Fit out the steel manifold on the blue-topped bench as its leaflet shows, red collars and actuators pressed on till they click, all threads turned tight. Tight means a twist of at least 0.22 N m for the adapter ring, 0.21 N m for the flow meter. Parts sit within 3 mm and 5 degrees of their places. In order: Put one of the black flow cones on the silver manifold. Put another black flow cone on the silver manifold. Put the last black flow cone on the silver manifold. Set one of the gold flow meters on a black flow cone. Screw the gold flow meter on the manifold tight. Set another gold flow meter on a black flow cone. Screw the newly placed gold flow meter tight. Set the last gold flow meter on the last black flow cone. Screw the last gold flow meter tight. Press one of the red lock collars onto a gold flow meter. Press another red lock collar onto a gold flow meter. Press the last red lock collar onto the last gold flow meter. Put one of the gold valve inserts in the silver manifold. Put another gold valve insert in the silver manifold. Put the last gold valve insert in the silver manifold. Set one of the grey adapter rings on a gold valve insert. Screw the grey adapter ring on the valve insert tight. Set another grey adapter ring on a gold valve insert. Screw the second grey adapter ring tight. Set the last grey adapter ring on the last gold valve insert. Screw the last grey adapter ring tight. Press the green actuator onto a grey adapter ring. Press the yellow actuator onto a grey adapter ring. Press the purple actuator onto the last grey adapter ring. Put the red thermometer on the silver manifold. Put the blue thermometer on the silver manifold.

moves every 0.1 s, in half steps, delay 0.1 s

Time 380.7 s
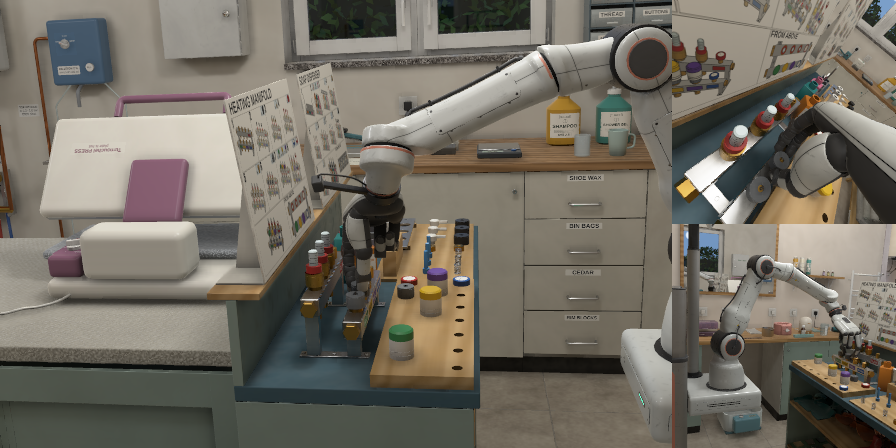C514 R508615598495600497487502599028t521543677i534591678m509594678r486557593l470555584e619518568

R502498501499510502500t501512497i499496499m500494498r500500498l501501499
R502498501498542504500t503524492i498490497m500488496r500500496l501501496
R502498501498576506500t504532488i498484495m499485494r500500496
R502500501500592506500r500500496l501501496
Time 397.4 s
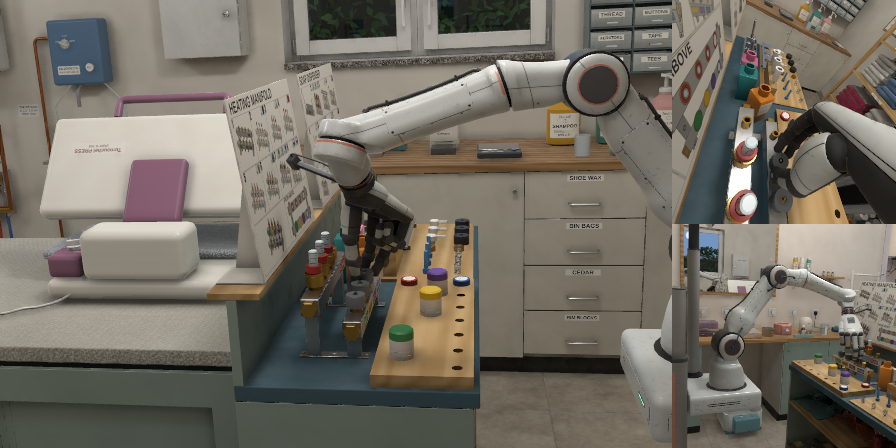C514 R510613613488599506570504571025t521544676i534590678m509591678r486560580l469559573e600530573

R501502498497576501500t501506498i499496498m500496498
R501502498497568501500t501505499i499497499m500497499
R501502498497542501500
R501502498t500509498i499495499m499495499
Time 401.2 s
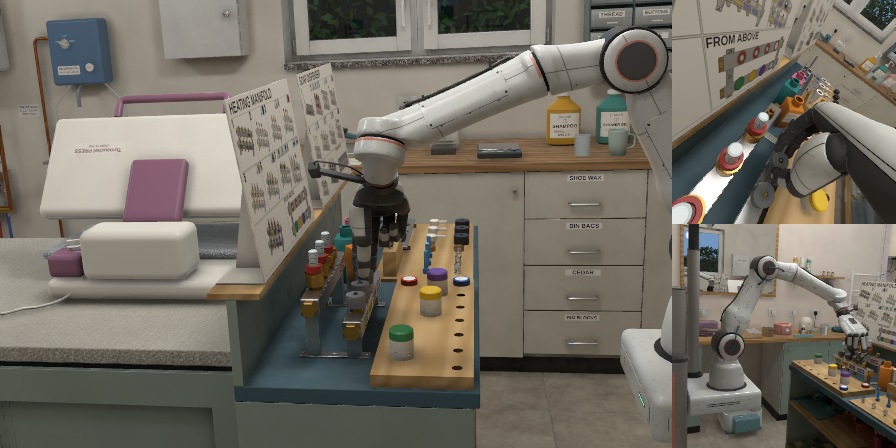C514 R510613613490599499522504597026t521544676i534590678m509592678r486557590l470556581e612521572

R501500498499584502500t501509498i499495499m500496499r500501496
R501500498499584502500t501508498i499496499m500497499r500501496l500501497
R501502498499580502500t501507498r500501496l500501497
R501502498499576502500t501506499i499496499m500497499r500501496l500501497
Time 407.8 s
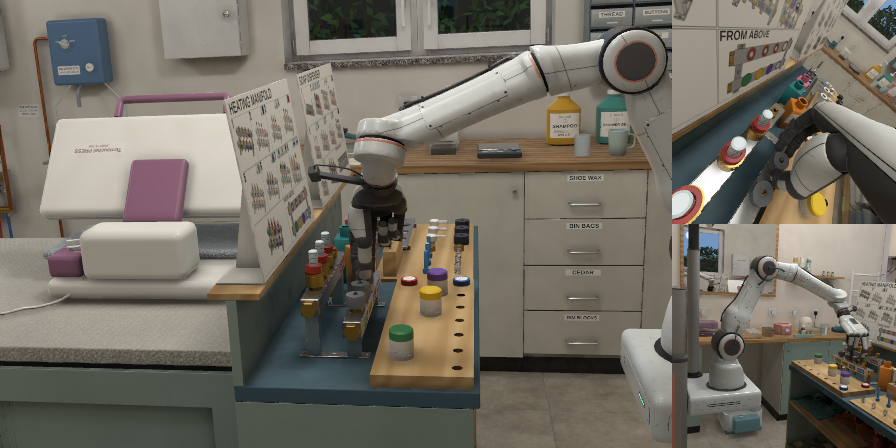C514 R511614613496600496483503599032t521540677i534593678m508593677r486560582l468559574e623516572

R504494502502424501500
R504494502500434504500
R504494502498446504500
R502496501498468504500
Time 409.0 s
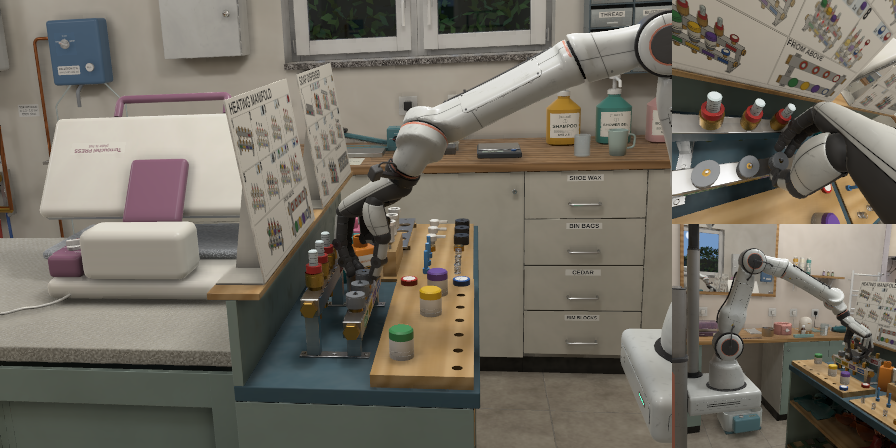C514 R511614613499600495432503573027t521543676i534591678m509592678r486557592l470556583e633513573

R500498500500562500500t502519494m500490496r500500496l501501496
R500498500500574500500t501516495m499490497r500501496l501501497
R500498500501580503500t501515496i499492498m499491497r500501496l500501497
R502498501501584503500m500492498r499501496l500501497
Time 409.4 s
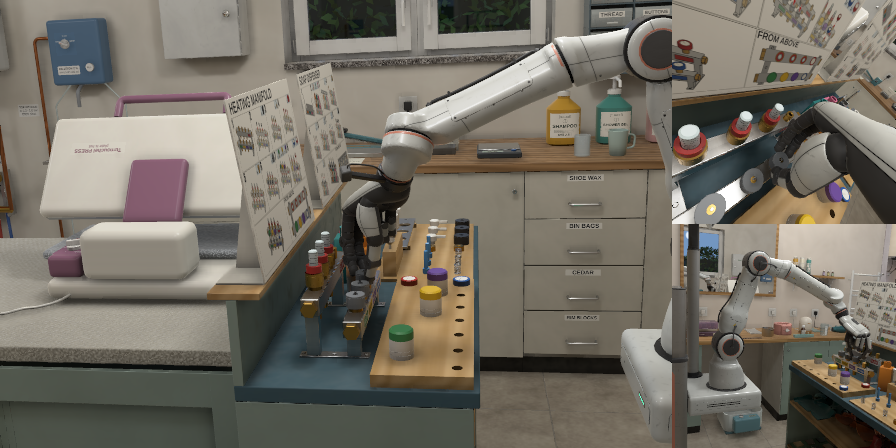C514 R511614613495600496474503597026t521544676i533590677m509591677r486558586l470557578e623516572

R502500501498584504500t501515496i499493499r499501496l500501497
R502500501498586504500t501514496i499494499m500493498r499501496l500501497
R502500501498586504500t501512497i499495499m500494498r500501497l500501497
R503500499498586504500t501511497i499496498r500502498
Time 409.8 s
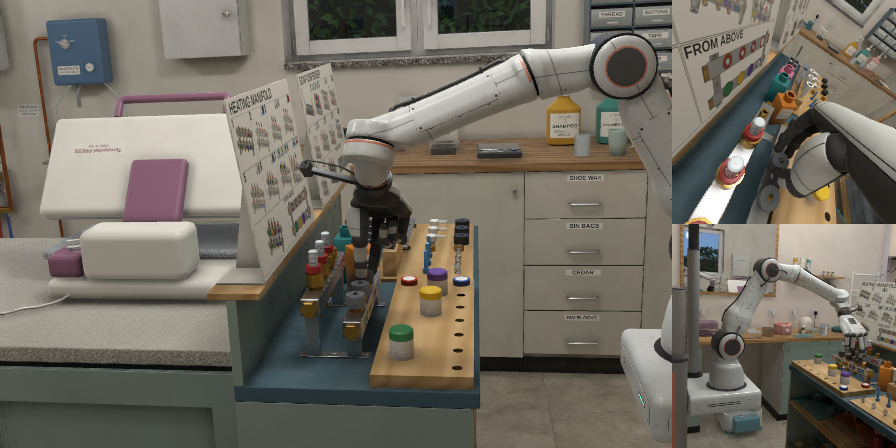C514 R510613613489599500529503595026t521544676i534590678m509591678r486559582l469559574e612522572

R503500499499582502500t501509498i499497499m500495499r500502498
R500502500499580502500t501508498m500496498
R500502500499578502500
R500502500497570501500
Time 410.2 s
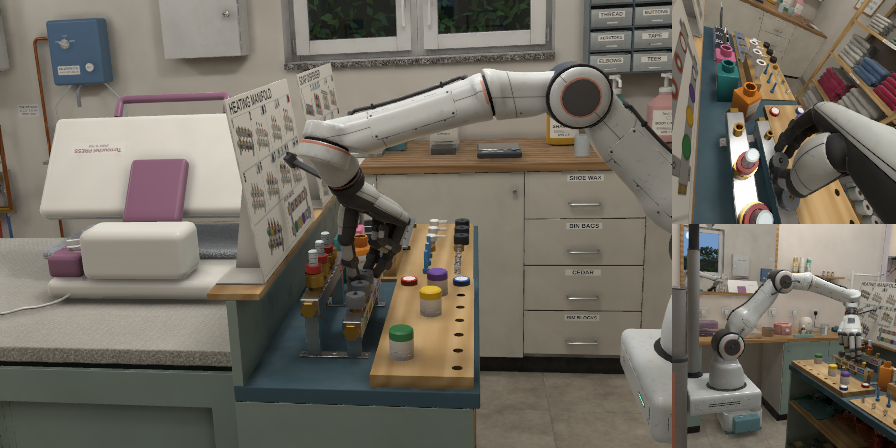C514 R510613613488599508580505560027t521543676i534591678m509592678r486561580l469559572e596533574

R500502500497542501500
hold
Rt502510498i499496499m500494499
R502500501t502511497
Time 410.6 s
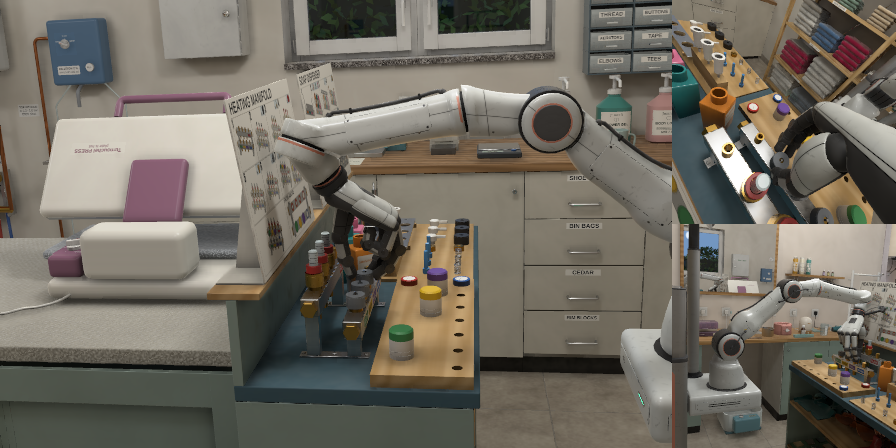C514 R510614613490599511595506530027t521544676i534591678m509592677r486561579l469559572e588541577

Rt502508498m500495499
Rt500503499i500499499m500499499
R502500501500494500500t500499500i500501500m500501499
R504498502501468498500t500499500i500502500m500502500
R504498500501440498500t500498500i500502500m500502500
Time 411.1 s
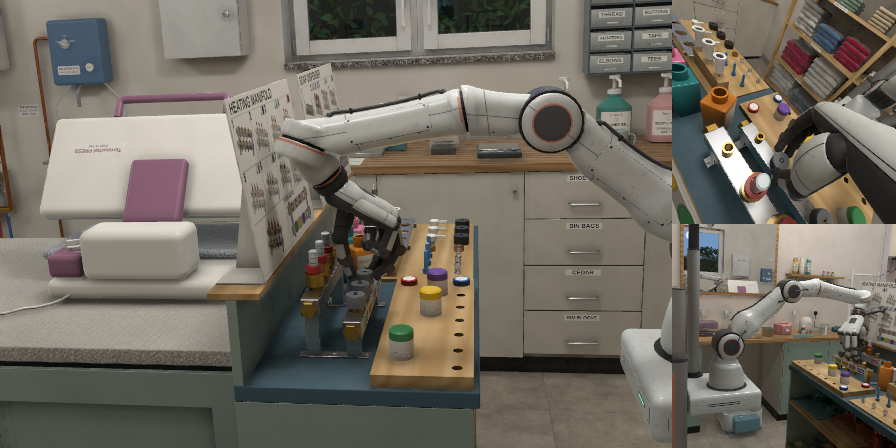C514 R510614613491599510594506532028t521543676i534591678m509593677r486561579l469559572e589541577

R504496500501426498500
R504496502501422498500i500501500
R502496501499418497500m500499500
R502494501500416496500
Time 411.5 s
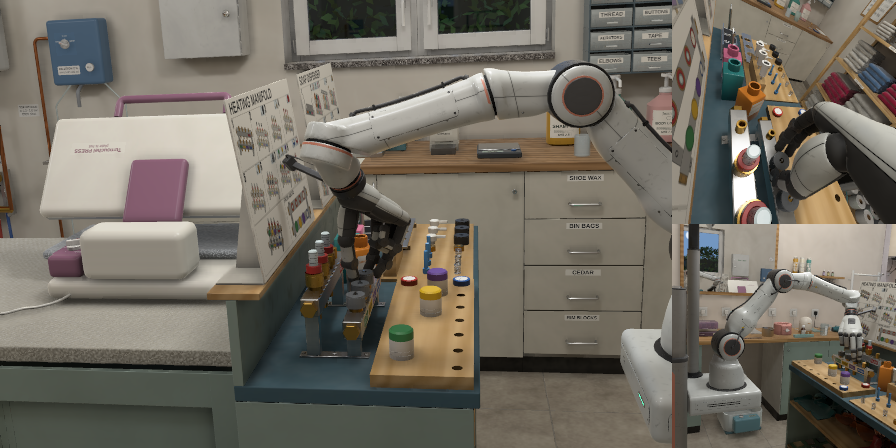C514 R510614613489599504566504575032t521541676i534593678m509594677r486561579l469559572e600529573

R502494501500414494500t500499500r500499502l500499502
R502494501502414494500r500500504l501498505
R504496502502414496500r500500504
R504496502501416498500r500499503l500499502
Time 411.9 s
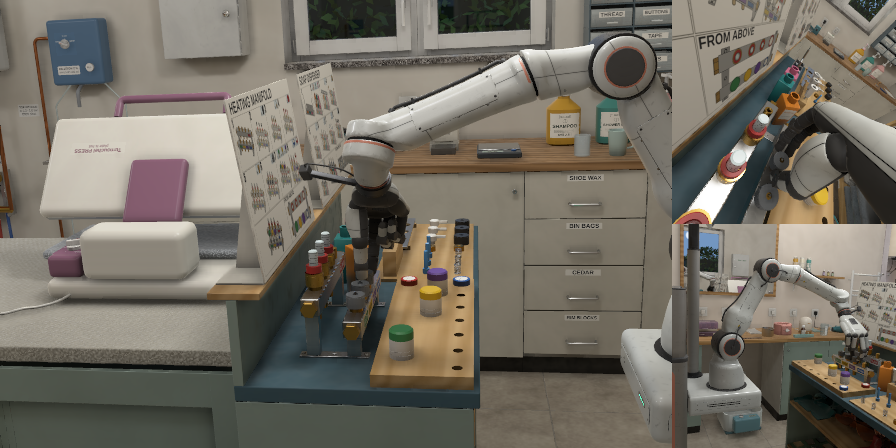C514 R510614613495600497499503600032t521540676i534593678m509594677r486560583l469558575e620518572

R502496501502420501500l500500501
R502494501501426503500r500499501
R504494502499434502500r500499501l501500501
R504496502499446502500
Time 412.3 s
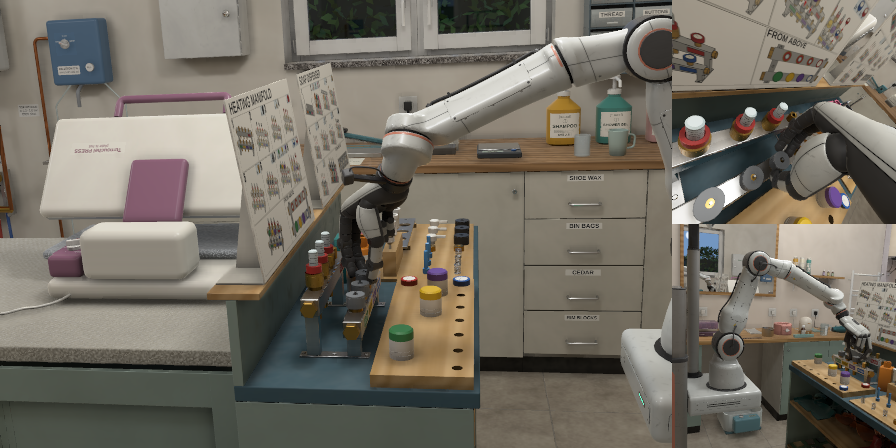C514 R511614613499600496448503586033t521540676i534593678m509594677r486559585l469557577e629514573

R501496503500470504500
hold
R502496501499500502500
hold
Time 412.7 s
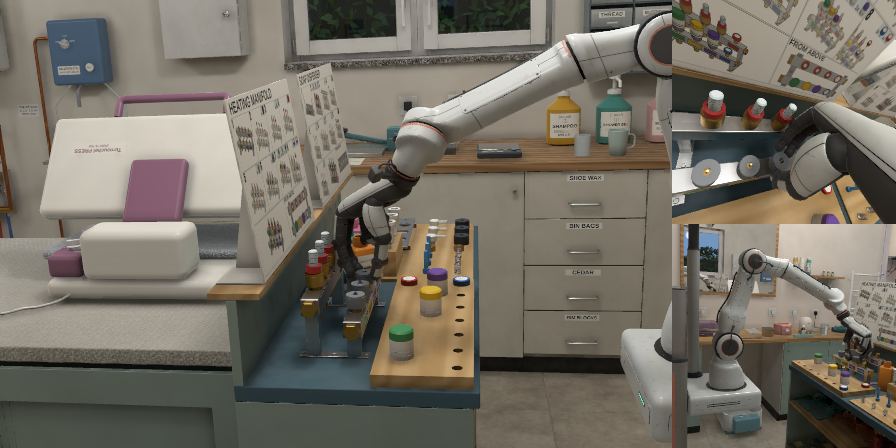C514 R511614613499600495428503570033t521540676i534593678m509594677r486558585l469557578e633513574

hold
Rt501502500i500498500m500498500r500499508l501498507
R503498499500504500500i500499500m500499500
R503500499500524500500t501512497i499495499m500495498r500500504l501499503
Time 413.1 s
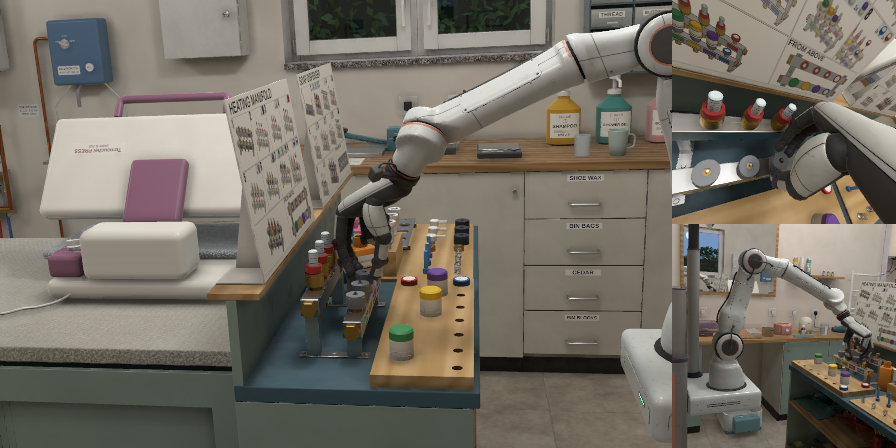C514 R511614613499600495429503570031t521541676i534592678m509593678r486557590l470556581e633513574

R503500499500546500500t502522493i499491497m499490496r500501496l501501497
R501498498500562500500t502523493i499490497m499489496r500500496
R500498500500574500500t502520494i499490497r500500496l501501496
R500498500501580503500t502521494i498489497m500489496r499500496l501501497
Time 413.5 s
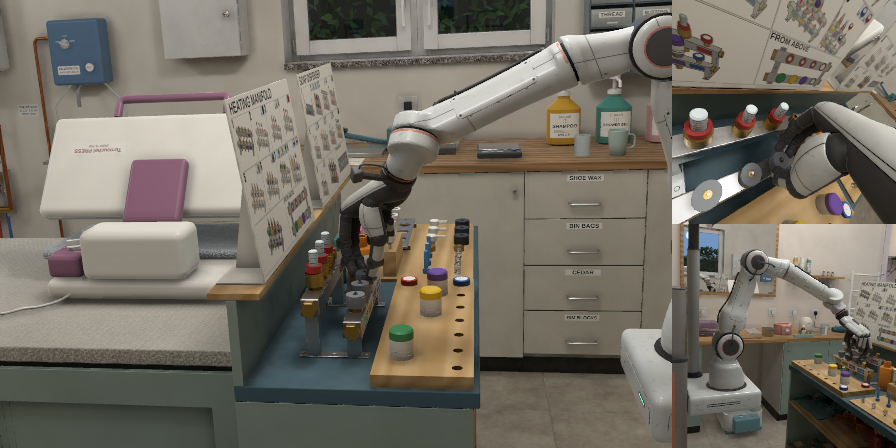C514 R511614613497600495453503588025t521546675i534591677m509592677r486558589l470556581e629514573

R502498501500584504500l500501497
R502498501498586504500t503520494i498490497r500501496l500501497
R502500501498584504500t502518495i499491498m499491497r500501496l500501497
R502500501498586504500t502517495i499492498r500501496l500501497
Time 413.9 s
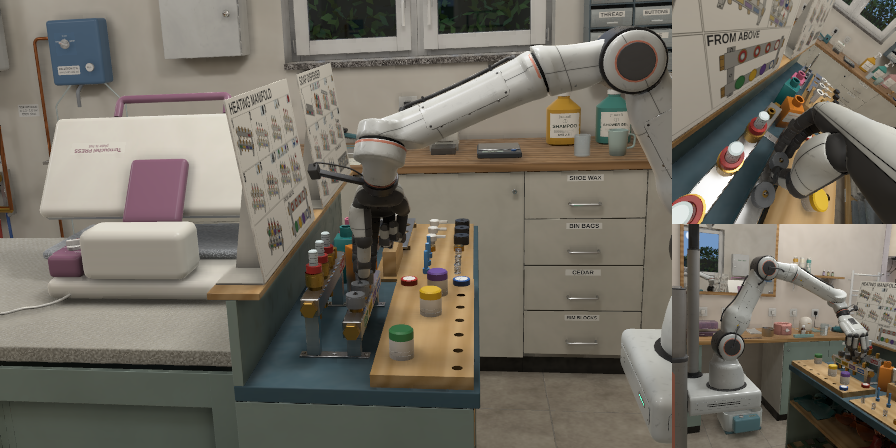C514 R510614613490600499522503598025t521545676i533590677m509591677r486558584l470557576e612522572

R502500501500586504500t502517495i499493498m500492497r499501497l500501497
R502500501501584503500t502515496m500493498
R502500501499580502500t502514496i499494498r500502498l500501498
R499502502497576501500m500494498
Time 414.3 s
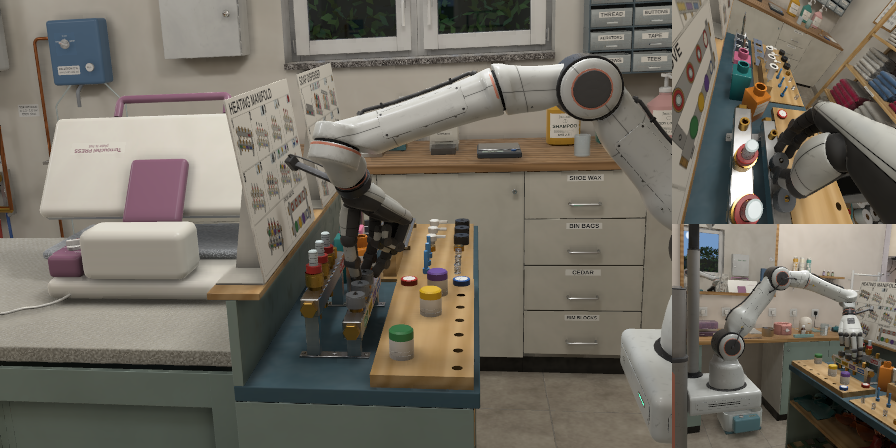C514 R510614613488599507576504565025t521545676i534590677m509591677r486559581l469559573e596533574

R499502502497568501500t502513496i499495498r500502499
R500502500497542501500i499495499
Rt502513497
R502500501t502514496m500493498
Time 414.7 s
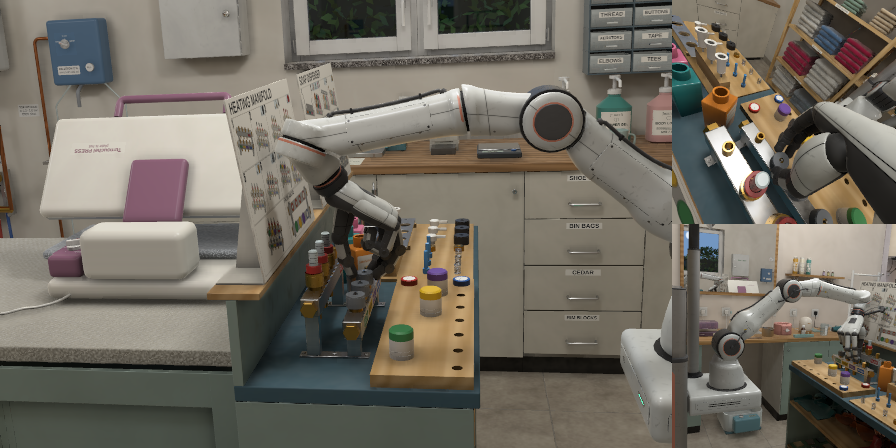C514 R510614613491599511595506530025t521545676i534590677m509591677r486561579l469559572e588541577

R502500501500500500500i499494498
hold
Rt502514496
Rt502510498i499496499m500495499
Rt501503500i500499500m500498500
R502500501500494500500t500499500i500501500m500501500
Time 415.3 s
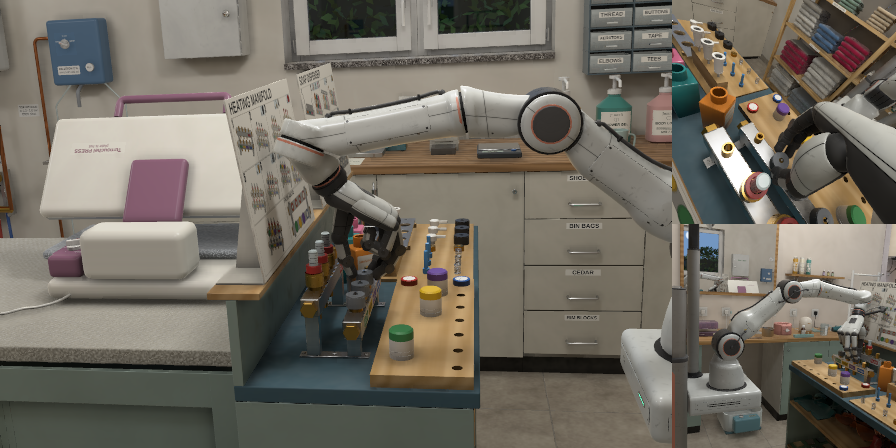C514 R510614613491599511595505530026t521544676i534590677m509591677r486561579l469559572e588542577

R502500501500468500500t500499500i500501500m500501500
R504500502500440500500i500501500m500502500
R504496502501426498500
R504496502501422498500
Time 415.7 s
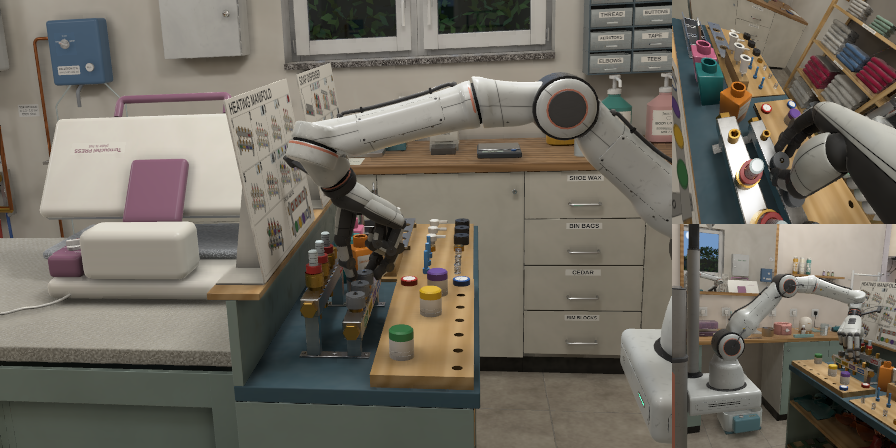C514 R510614613489599506577504564030t522542676i534592677m509594677r486561579l469559572e597532574

R503496499500418496500
R504494502500416496500t499501499
R504494502502416496500
R504494502502416496500
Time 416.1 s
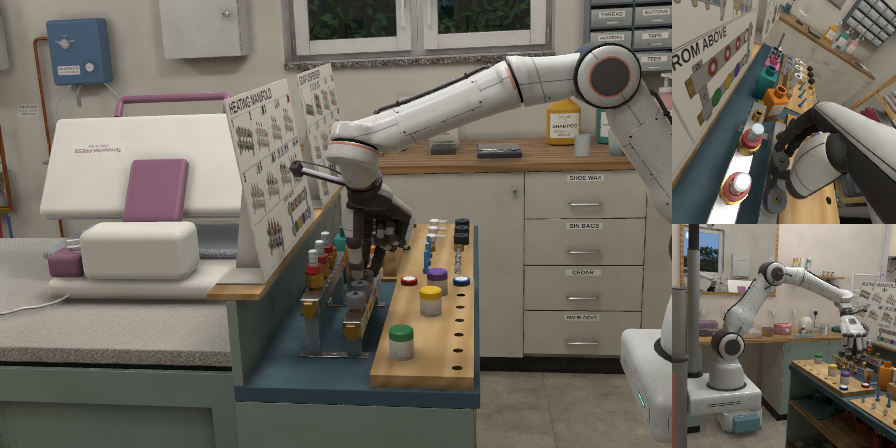C514 R510614613491600499532504595030t521542676i534592678m509594677r486561579l469559572e608524572

R502496501502414494500
R502496501502414496500
R504496502501420498500
R504494502502424501500m500499500
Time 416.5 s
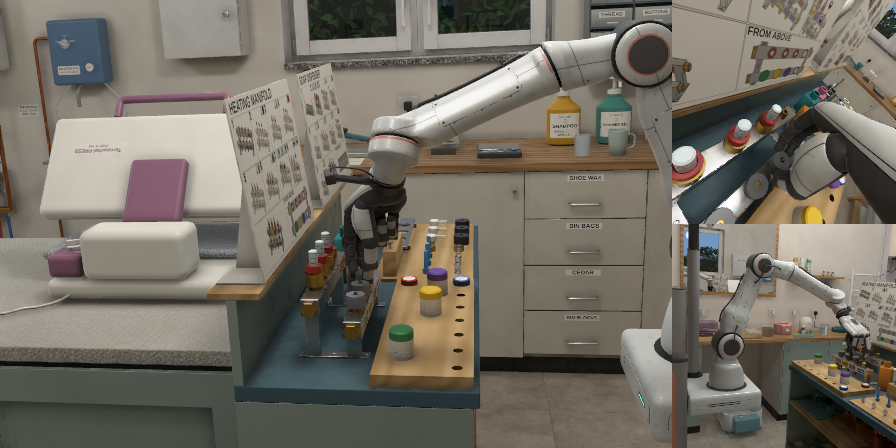C514 R511614613499600496461504592030t521542676i534592678m509594677r486561579l469559572e626515573

R504494502501434503500r501500500l499500500
R504494502498446504500
R503496503498470504500
Rm500499499r499500500l501500500
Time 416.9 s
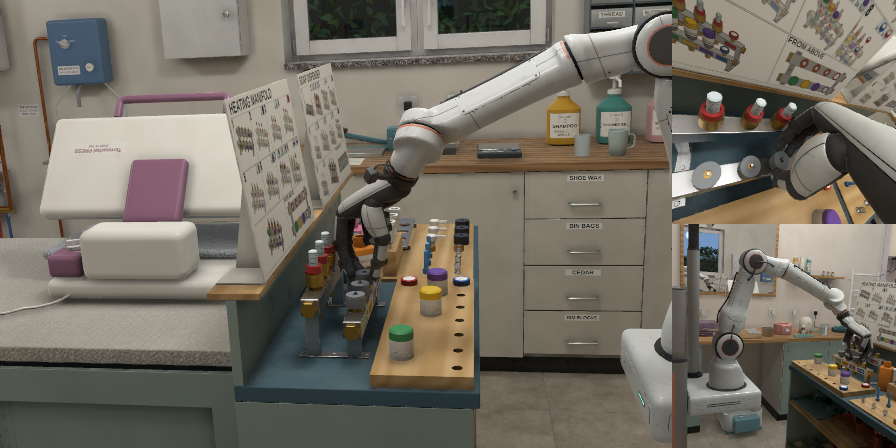C514 R511614613500600495429503570030t521542676i534592678m509594677r487561579l468559572e633513574

R502496501
hold
Rt501496501i500498500m500502501r500496514l502496513
Rt501503500i499498500m500499500l502496512
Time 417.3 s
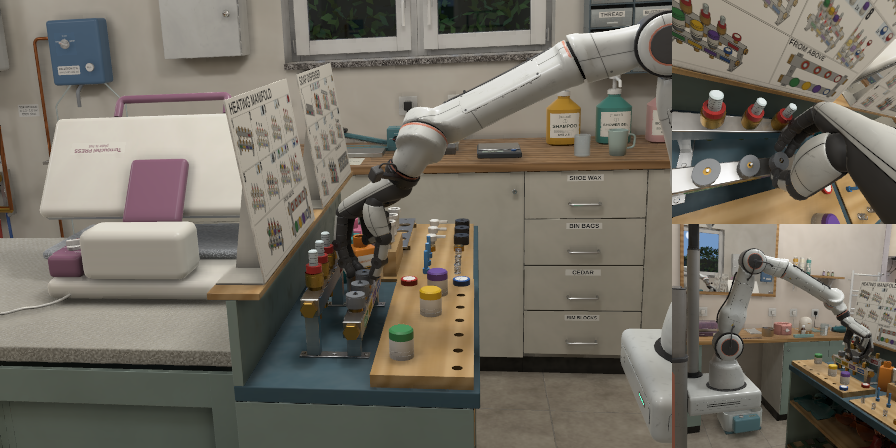C514 R511614613499600495428503570030t521542676i534592678m509594677r486560582l469558574e633513574

R502498501500506500500t502514496i499493498m499494498r500498508l501498507
R503500499500524500500t502526493i498489497m499488496r500501497l501501497
R503500499500546500500t502519494i499491497m500492497r500500496l501501496
R502498501500562500500t502517495r500500496l501501496
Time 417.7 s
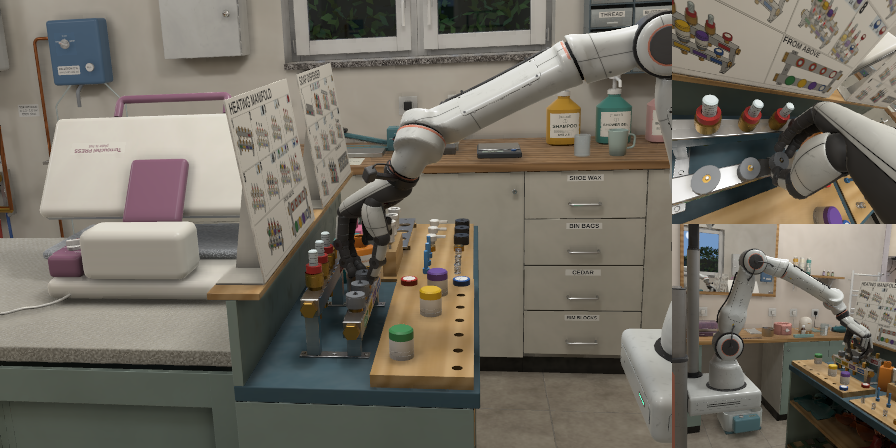C514 R511614613498600495438503578025t521545675i534590677m508592676r486558589l470556580e632513573

R500500500500572500500t502517495i498490497m500492497r500501496l501501497
R500500500501580503500t502520494i498488497m499490497r500501496l500501497
R502500501500584504500t502521494r499501496l500501497
R502500501498586504500t502520494i498489497r499501496l500501497
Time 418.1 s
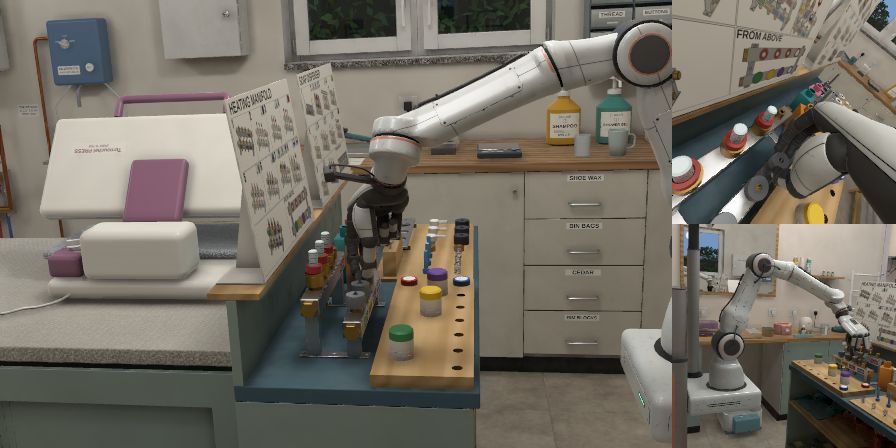C514 R511614613492600497498503600024t522545676i534589678m508591677r486558584l470558576e620518572

R502500501498586504500t502519494i498490497m500492497r499501496l500501497
R502500501498586504500t501517496i498492498m500493498r500501497
R502502501498586504500t501515496m500494498r500502498l500501498
R500502500499582502500t501514496i499493498m500495498
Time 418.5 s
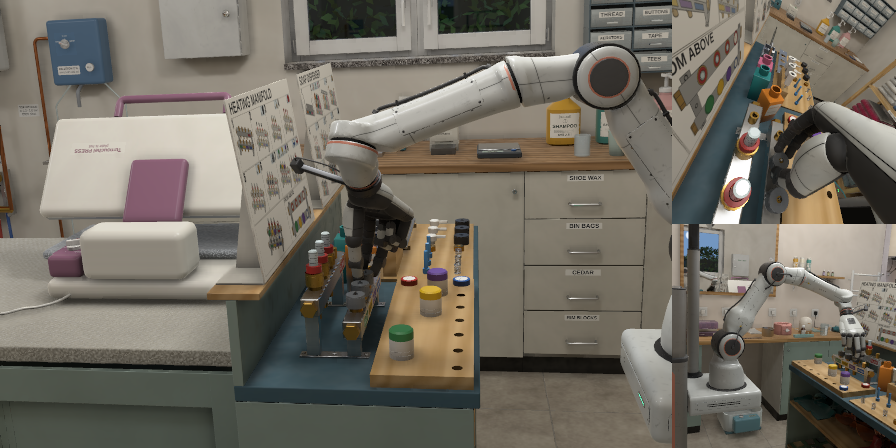C514 R510614613488599503559505581025t521544676i533590678m508591677r486559580l469559573e604527573

R500502500499580502500t501513496
R500502500499576502500t501511497i499494498m500496499
R500502500497566501500t501510497i499495498
R500502500497540501500
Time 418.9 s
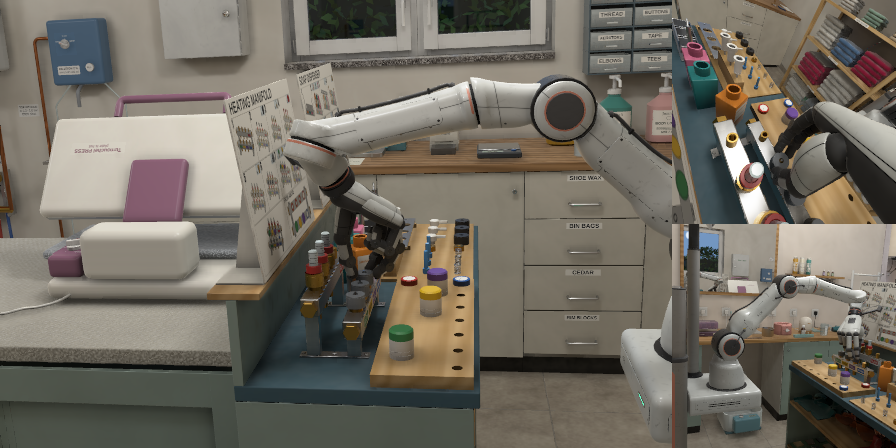C514 R510614613489599510591505541025t521544676i534590678m508592677r486560580l469559572e592536575

R502502501498514499500
Rt502511497i499494498
Rt502513496i499493498m500494498
Rt502510498i499495499m500496499
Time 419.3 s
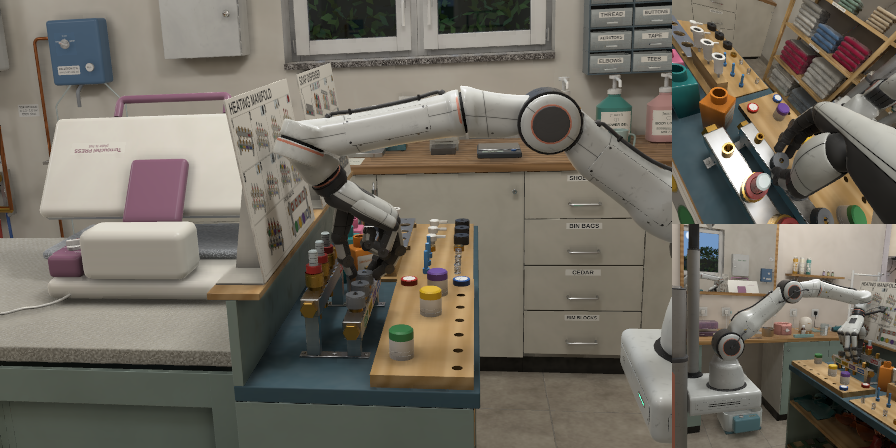C514 R510614613491599511595505530025t521544676i534589677m508591677r486560580l469559572e588542577

Rt500503500i500498500m500499500
R502500501500494500500t500499500i500501500m500501500
R502500501500468500500t500499500i500501500m500502500
R503500499500440500500i500502499
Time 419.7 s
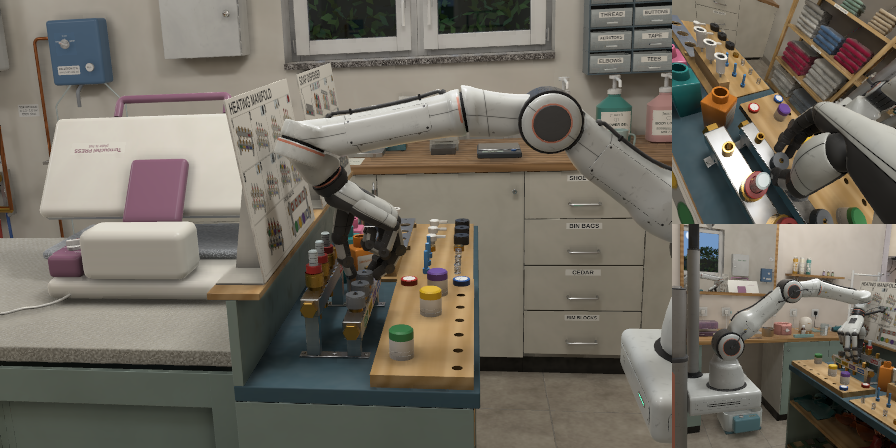C514 R510614613491599509592505540028t521543676i534591678m508593677r486560580l469559572e590539576

R504498500501426498500i500501500
R504496502499420497500t499500500
R504494502500416496500
R504494502500416496500t499500499
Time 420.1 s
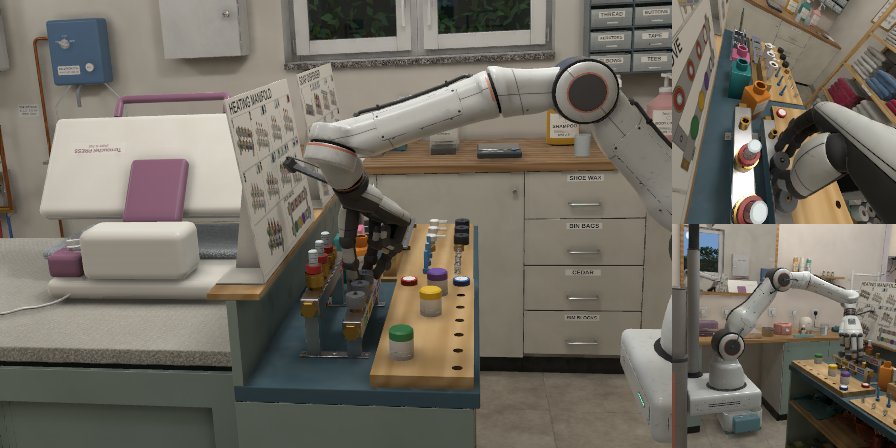C514 R510615613489599503560504580030t521542676i534592678m508593677r486560580l469559572e600529573

R502496501502414496500m500499500
R502496501502416496500
R504494502502416496500
R504494502502414496500m500499500r501500500l499500500
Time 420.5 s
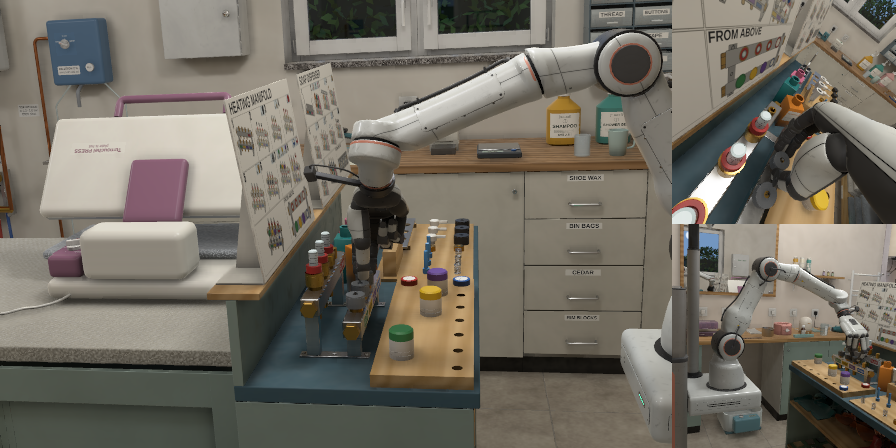C514 R510614613495600496492503600030t520542675i534592678m508593677r486560580l469559572e620518572

R503494499503418499500m500499500
R502496501502424501500
R504496502499434502500m500499500r499500500l501500500
R504496502498446504500i500499500
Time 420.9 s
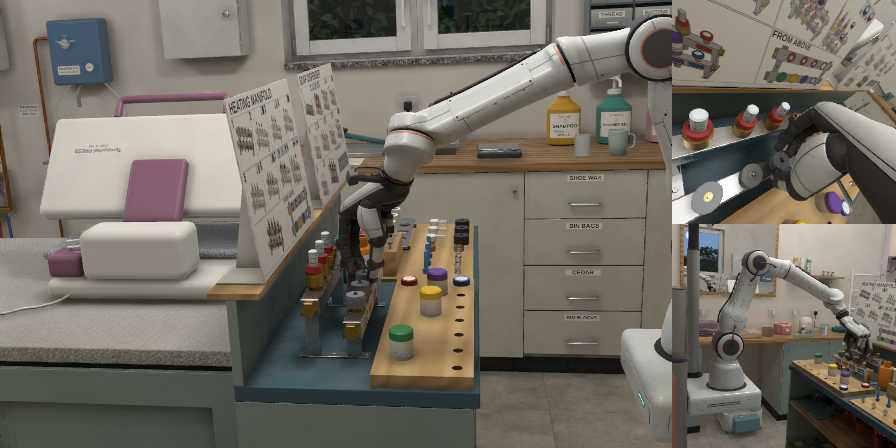C514 R511615613500600495439504579030t520542675i534592678m508593677r487560580l468559572e631514573

R502494501500470504500
R502496501501490503500m500498499
hold
hold
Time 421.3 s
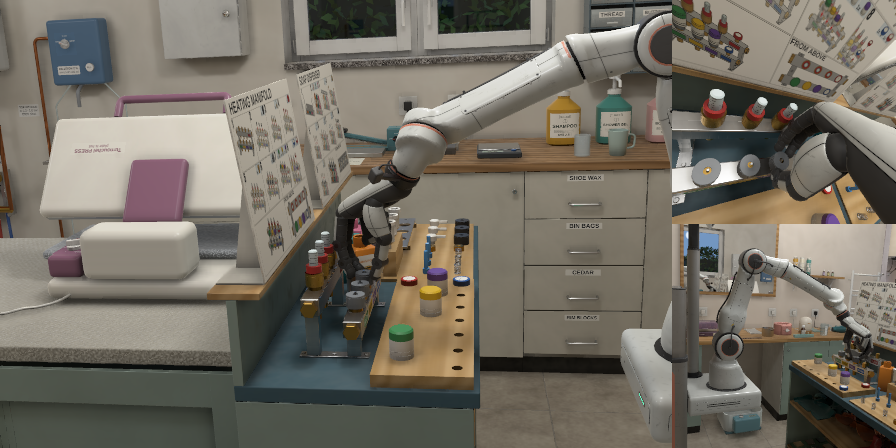C514 R511614613500600496428503570029t520542675i534592678m508592677r486560580l468559572e633513574

R502498501499502502500t501499501i500498500m501501500r500497514l502496513
R502498501499506502500t501501501m501502501
R502498501500524500500i500501500
R503498499500544500500t501503500i499499500m500499500l500500502
R501498498500562500500t501510497i499494498m500494498r500500497l500501497
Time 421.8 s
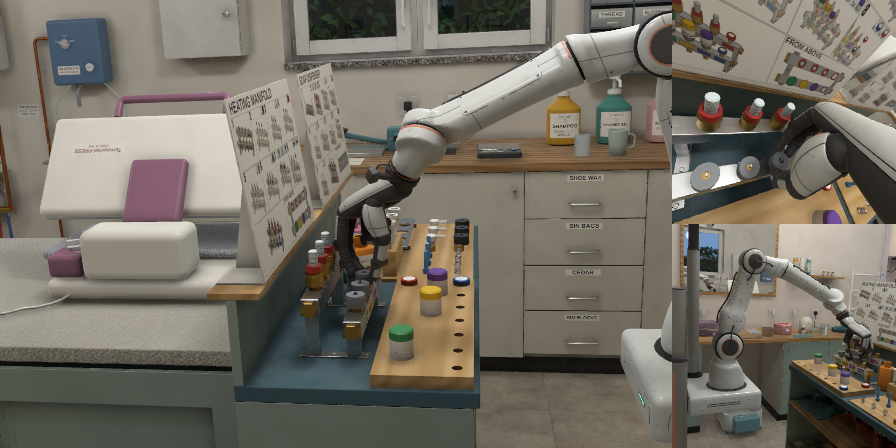C514 R511614613498600495438503578030t521542676i534592678m509594678r486557593l470555585e631514573

R500498500500574500500t502518494i498489497m499490496r500500496l501500496
R502500501499580502500t502520494i498489497m499490496r500500496l501501496
R502500501498584504500i498489497m499490496r500500496l501501496
R502500501498586504500m500491497r500500496
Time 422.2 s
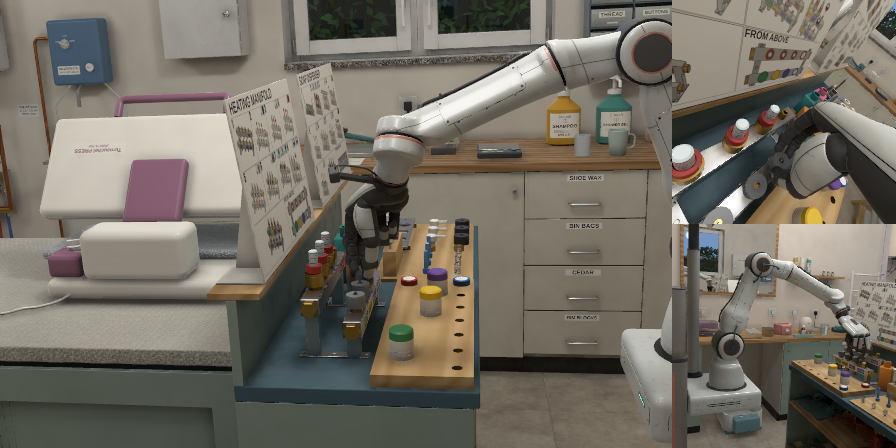C514 R511614613493600496490503599025t521545675i534590678m508591677r486557589l470556580e620518572

R503500499499584502500t502518495r500501496l500501497
R503500499501584503500t503517496i499491498m500492498r500501496l500501497
R503500499500586504500t503515496i499492498m500493498r500501496l500501497
R502500501498584504500t502514496r499501496l500501497
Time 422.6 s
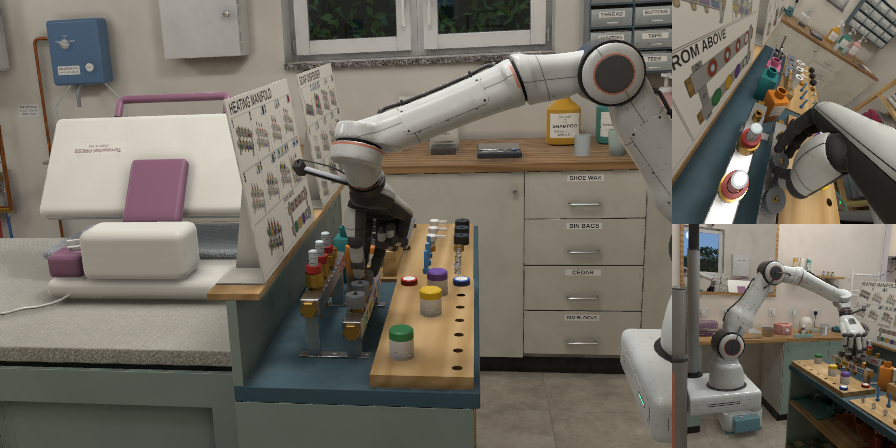C514 R510614613488599503552504586025t521545676i534589678m509591677r486558584l470558576e604527572

R500502500499580502500t502512497i498493498m500494498r499501497l500501497
R500502500499576502500t502510497i498495498m500495498r499502498
R500502500497568501500t502509498r500502498l500501498
R500502500497542501500t502508498i499495499m500496499
